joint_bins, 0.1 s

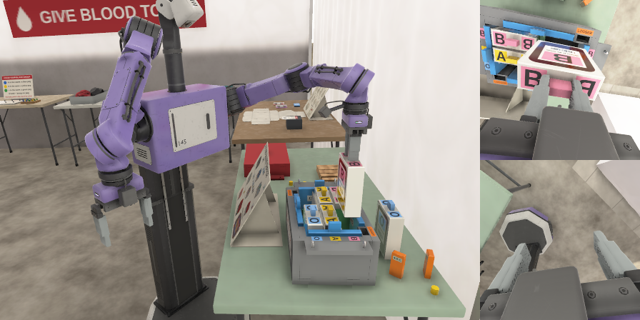R joints 157 -14 -37 124 48 -58 -39, 375 -405 324, 0 0 -100, 0 -100 0, 94. L joints 112 25 71 62 -32 -113 110, 621 185 385, 0 0 -100, 63 -77 0, 32. Torso joints 779. Base. Camera 1016 -672 724, -66 66 -36, 72 69 -5

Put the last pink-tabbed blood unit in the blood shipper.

128 128 128 128 128 128 128 255 128 128 128 129 128 129 128 59 128 128 128 128
